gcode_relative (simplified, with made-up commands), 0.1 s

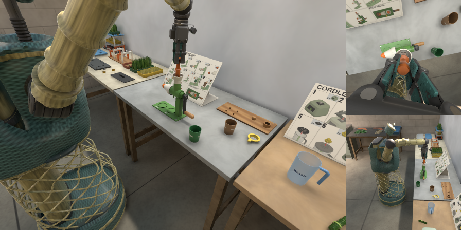R 631 -216 337, -2 1 -100, -37 -93 0, 25. Base. Camera 116 -908 586, 48 67 -56, 83 -56 3

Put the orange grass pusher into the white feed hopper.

G91 G1 X-0.1 Y0.2 Z-2.4 A0.0 B0.0 C0.0 S0.0
